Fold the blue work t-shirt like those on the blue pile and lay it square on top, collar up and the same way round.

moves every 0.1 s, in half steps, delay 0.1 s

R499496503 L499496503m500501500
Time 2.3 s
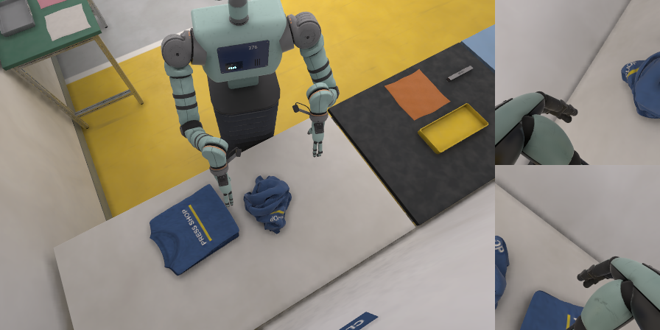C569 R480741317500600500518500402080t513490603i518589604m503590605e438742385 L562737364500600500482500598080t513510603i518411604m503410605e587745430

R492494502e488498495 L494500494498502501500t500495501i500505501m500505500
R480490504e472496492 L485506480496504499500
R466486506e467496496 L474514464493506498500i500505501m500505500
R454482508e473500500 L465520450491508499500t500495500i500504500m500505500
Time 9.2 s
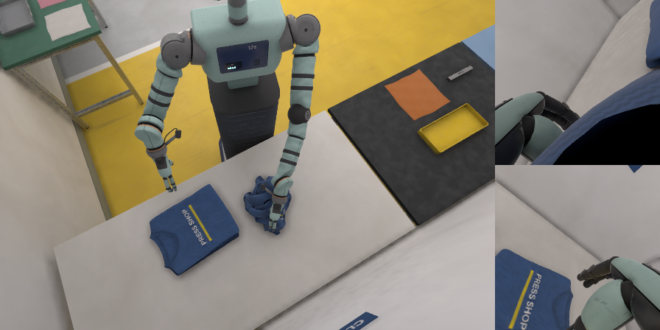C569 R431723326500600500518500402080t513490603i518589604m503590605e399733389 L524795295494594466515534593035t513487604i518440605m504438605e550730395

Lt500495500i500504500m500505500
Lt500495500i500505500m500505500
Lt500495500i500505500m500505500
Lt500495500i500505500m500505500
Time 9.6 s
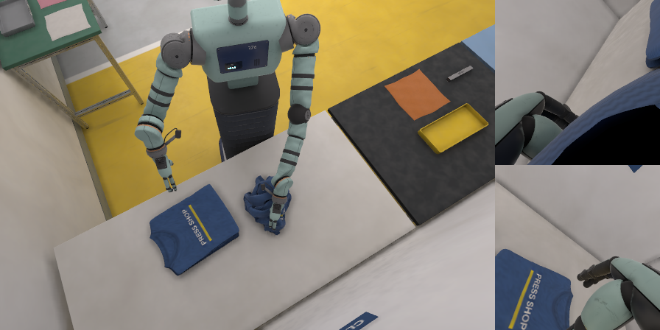C569 R431723326500600500518500402080t513490603i518589604m503590605e399733389 L524795295494594466515534593024t513482605i518446605m504445605e550730395

Lt500494500i500505500m500506500
Lt500494500i500505500m500506500
Lt500494500i500505500m500506500
Lt500494500i500505500m500506499
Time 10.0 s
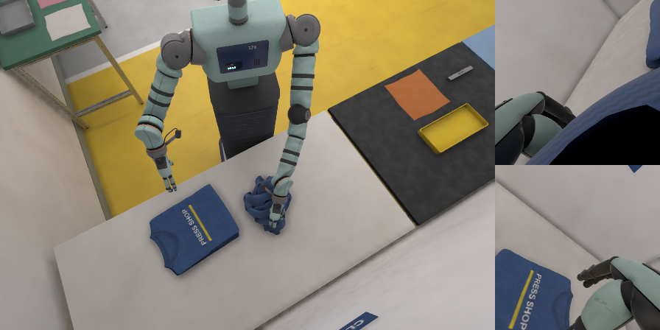C569 R431723326500600500518500402080t513490603i518589604m503590605e399733389 L524795295494594466515534593013t513477605i518451605m504450606e550730395

Lt500493500i500506500m500507499
Lt500493499i500506499m500507499
Lt500492499i500507498
Lt500496499i500506498m500507499
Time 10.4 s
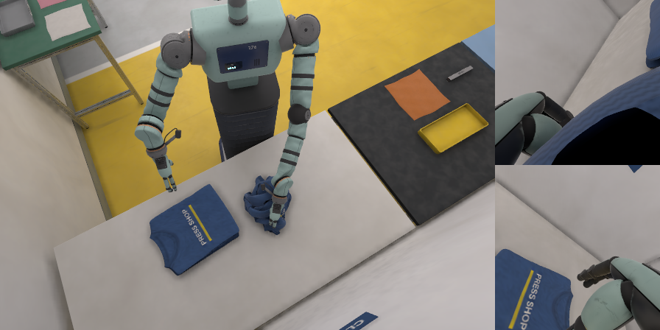C569 R431723326500600500518500402080t513490603i518589604m503590605e399733389 L524795295494594466515534593004t513474606i518457606m504456606e550730395

Lt501489497i499505498m500504498
Lt502477491i498513494m500508495
Lt504466485i497520490m501511493
Lt504465483i497521489m501512493
Li495520490
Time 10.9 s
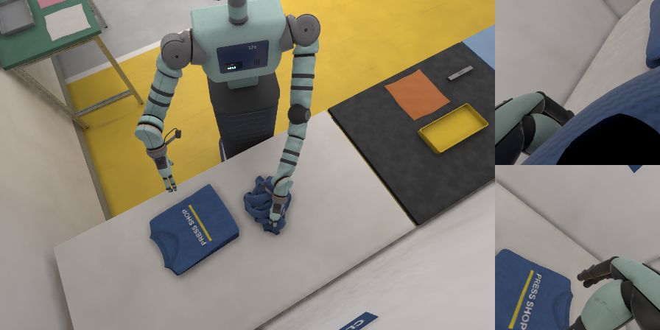C569 R431723326500600500518500402080t513490603i518589604m503590605e399733389 L524795295494594466515534593002t513472605i519459605m502457606e550730395

Li496520489
Lt504466483i497521489
Lm499512493
hold
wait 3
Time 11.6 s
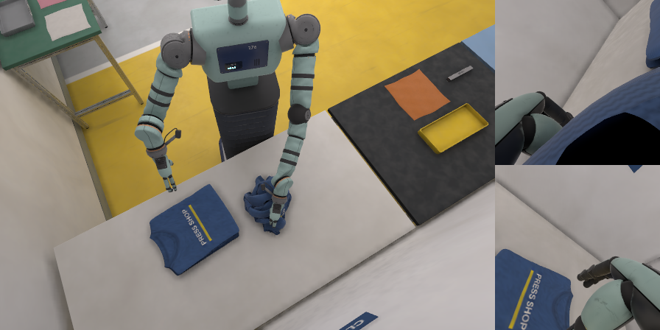C569 R431723326500600500518500402080t513490603i518589604m503590605e399733389 L524795295494594466515534593001t512472605i518459605m504457606e550730395

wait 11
L504482507
L505466509498500501500
L506446513496500501500
L507430517496500501500
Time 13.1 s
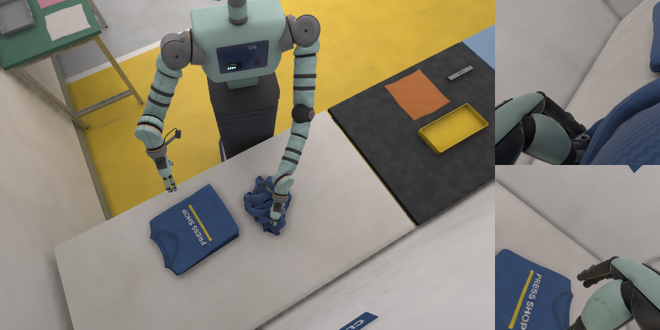C569 R430723325500600500518500402080t513490603i518589604m503590605e399733389 L524792296494594466515534593001t512472605i518459605m504457606e555732397

L508424518496500501500e553512521
L508422518496500501500
L505422517496502501500
R501496502 L507422515496502501500
